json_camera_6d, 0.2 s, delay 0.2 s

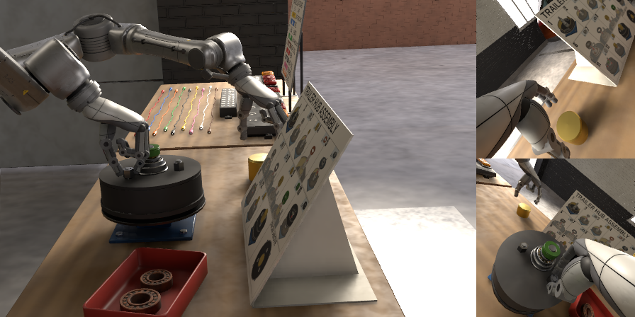R -208 18 1123, 3 95 31, 99 -8 14, 6, tips 16 34 134, 17 65 135, 6 47 77, -11 43 68. L 56 -50 1429, 4 95 30, -87 -12 47, 88, tips 10 1 134, 26 -103 135, 7 -103 136, -11 -43 71. Base. Camera 487, -4 -95 -30
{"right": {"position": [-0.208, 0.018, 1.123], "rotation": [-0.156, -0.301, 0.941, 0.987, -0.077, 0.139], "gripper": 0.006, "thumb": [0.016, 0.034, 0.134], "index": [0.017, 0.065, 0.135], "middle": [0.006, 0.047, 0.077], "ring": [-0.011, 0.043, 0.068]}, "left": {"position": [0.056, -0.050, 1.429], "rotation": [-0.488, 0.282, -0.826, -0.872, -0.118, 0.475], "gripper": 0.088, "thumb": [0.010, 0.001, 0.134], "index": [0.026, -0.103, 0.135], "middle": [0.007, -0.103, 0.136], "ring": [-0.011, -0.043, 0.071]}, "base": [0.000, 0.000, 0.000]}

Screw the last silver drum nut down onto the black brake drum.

{"right": {"position": [-0.208, 0.018, 1.124], "rotation": [0.704, -0.244, 0.667, 0.709, 0.189, -0.679], "gripper": 0.000, "thumb": [0.017, 0.052, 0.129], "index": [0.019, 0.048, 0.129], "middle": [0.007, 0.048, 0.072], "ring": [-0.011, 0.044, 0.063]}, "left": {"position": [0.056, -0.051, 1.430], "rotation": [-0.488, 0.281, -0.827, -0.872, -0.117, 0.475], "gripper": 0.088, "thumb": [0.010, 0.001, 0.134], "index": [0.026, -0.104, 0.135], "middle": [0.007, -0.104, 0.136], "ring": [-0.011, -0.043, 0.071]}, "base": [0.000, 0.000, 0.000]}
